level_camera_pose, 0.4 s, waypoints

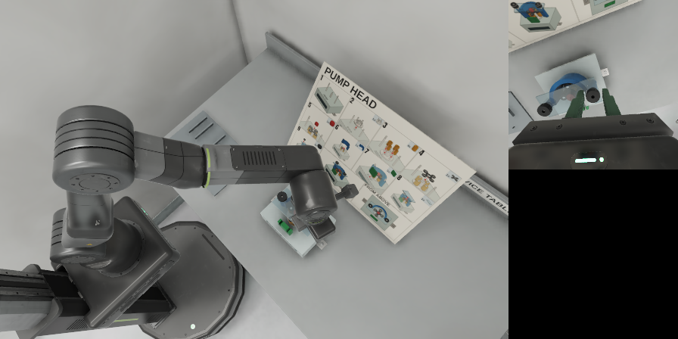R 20 812 184, 0 100 0, 48 0 -88, 34. Camera 941, -14 91 38, 99 15 0
R505703296500600500548500412034

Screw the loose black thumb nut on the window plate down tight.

R505703296500600500598500482034
